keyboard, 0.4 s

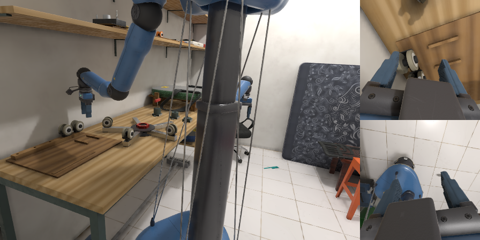R 427 355 1364, 0 100 0, 100 0 -3, 76. L -525 344 1193, -2 100 -2, 62 0 -78, 76. Base. Camera 483, 1 29 96, 100 -5 0

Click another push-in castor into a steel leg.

L> a67 f11 s66 k1 q24 j1
